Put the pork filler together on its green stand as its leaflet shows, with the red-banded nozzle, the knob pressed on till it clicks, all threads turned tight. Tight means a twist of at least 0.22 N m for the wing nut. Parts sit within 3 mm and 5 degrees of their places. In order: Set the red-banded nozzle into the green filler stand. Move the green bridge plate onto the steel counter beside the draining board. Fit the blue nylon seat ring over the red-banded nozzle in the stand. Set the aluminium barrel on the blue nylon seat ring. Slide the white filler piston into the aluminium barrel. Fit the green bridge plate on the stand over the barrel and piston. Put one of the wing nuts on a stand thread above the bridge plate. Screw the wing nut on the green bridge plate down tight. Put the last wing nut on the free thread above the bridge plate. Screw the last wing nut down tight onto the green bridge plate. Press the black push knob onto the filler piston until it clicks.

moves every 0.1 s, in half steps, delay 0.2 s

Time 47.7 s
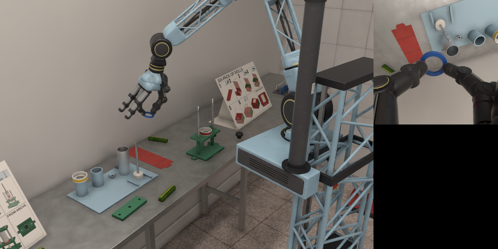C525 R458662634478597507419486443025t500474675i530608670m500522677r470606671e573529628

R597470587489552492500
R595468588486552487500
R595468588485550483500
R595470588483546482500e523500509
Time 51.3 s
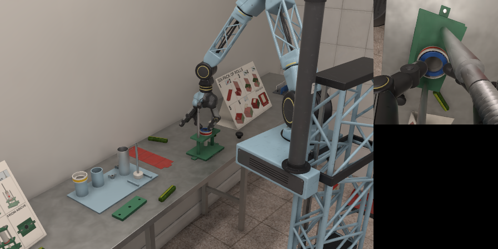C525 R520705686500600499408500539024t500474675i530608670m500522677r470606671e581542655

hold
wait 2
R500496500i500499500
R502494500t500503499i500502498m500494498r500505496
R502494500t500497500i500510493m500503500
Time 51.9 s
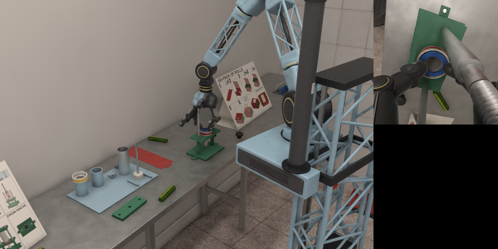C525 R520705686500600499408500539025t500474675i530608670m500522677r470606671e581542655

R500496500t500491500i500516488m500510501r500513490
Rt500490500i500512491m500512501
R500498500
Ri500504496
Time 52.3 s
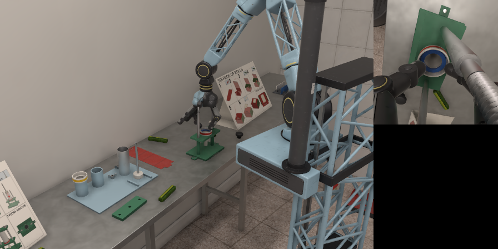C525 R520704686500600499408500539034t500470675i530619662m500527677r470610669e582542654

hold
R500496500t500498500i500502498m500502500r500506495
R500478500t500495500m500506500
R500452500t500491500m500509500
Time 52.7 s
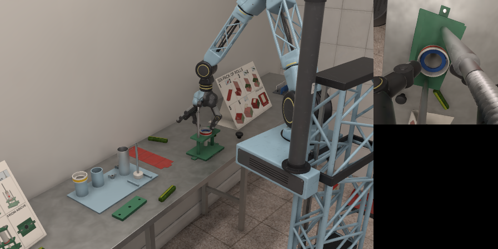C525 R520704686500600499408500539046t500464675i530624657m500533678r470614666e582541654

R498422498t500490500m500509500r500505496
R493398495500502500500r500505496
R482384486498506500500r500505496
R471382480498508502500r500505496
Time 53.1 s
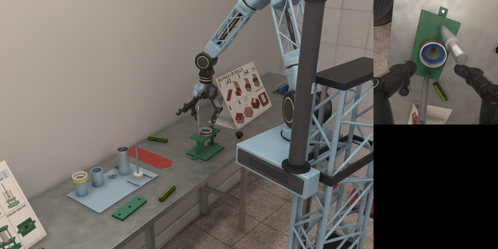C525 R519692686499600500408500539063t500456675i530625657m500542678r470617664e586537649

R457392471497516504500r500505495
R443408460497524505500e503474445
R425442448496534509500r500504496
R412478440495544515500r500503497
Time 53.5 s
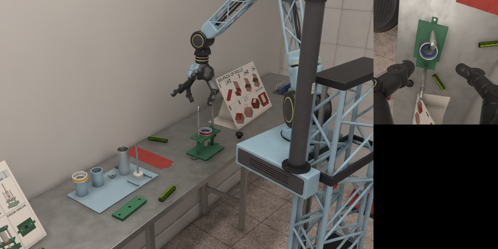C525 R512668681497600499412498547067t500453675i530625657m500544678r470621660e590527632

R407508437496552520500r500503497
R409524437496558520500
R412532438494558519500r500503497
R414534440490556518500r500503497
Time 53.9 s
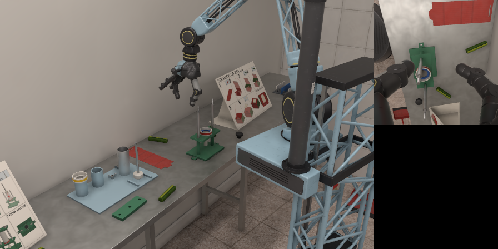C525 R494664669486599501433490574068t500453675i530625657m500544678r470620662e586525626

R418532443489554516500r500503497
R419530445487552516500r500503497
R423530448487548514500r500503497
R428528451487542512500e449516498
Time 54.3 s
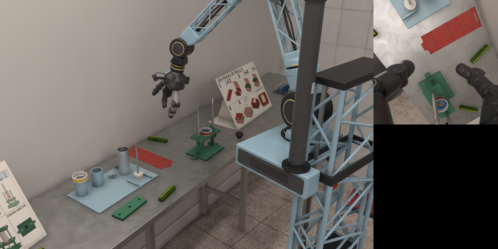C525 R475671657476597502470490595068t500453675i530625657m500544678r470617663e575526624

R432526454490538510500r500505496e450516494
R434526452492536511500r500506495e447516489
R431528449494536509500r500505496e442516484
R429530449496534509500r500505496e437520479
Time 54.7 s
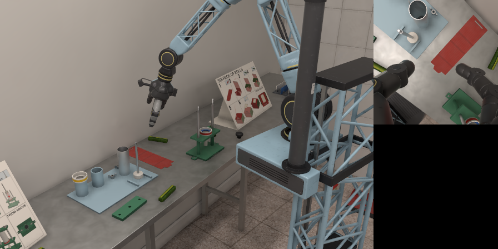C525 R460677647470595503502497600068t500453675i530625657m500544678r470617664e563530623

R428538453498530508500r500505496e429526476
R429548457501524506500r500505496e422532474
R442548472501516504500e428530473
R464542487501508504500
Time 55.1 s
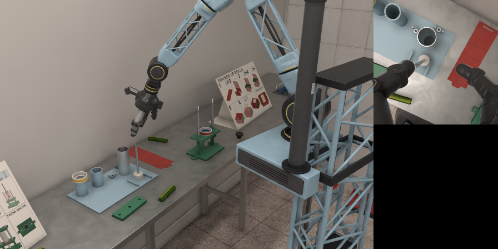C525 R444684637466594509525500597068t500453675i530625657m500544678r470622659e549534620

R484524497r500502498
R496508501
hold
hold
